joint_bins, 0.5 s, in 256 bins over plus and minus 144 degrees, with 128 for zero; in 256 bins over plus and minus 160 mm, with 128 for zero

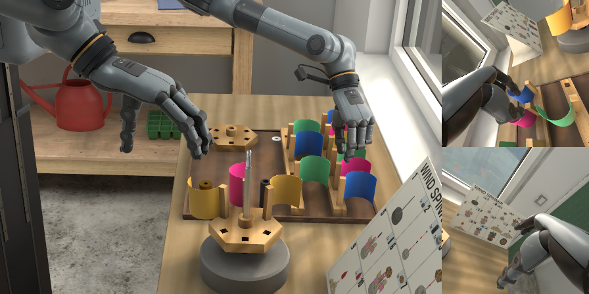R joints 53 123 -59 134 -108 30 -131, 465 -295 379, 22 1 -98, 97 6 22, 96, tips 17 -13 122, 29 106 123, 6 107 125, -18 107 121. L joints 30 49 -36 79 81 -49 -36, 631 266 123, 3 -7 -100, -67 74 -7, 12, tips 17 -27 124, 25 -66 125, 6 -44 75, -13 -40 67. Torso joints 781. Base. Camera 828 -1047 812, -31 83 -47, 93 36 2

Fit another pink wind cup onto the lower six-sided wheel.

128 128 128 128 128 128 128 255 128 128 128 128 128 128 128 128 128 128 128 128 127 127 127 127 127 130 127 28 128 126 128 128 129 128 128 128 128 128 128 128 128 128 128 128
